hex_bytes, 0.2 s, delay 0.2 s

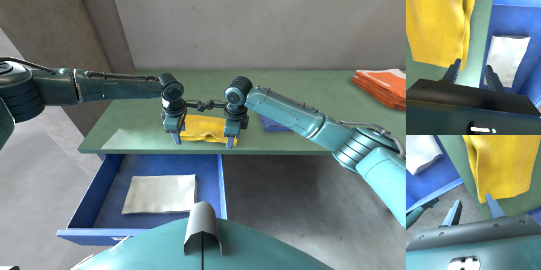R 102 423 403, 4 99 11, 22 -11 97, 55. L -85 422 423, 2 99 12, -16 12 -98, 55. Base. Head 0 45. Camera 1284, 0 71 71, 100 0 0

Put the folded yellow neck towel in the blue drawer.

81A8478147F17FC82280B7F67A88137EE80E80F7EE800800800800800
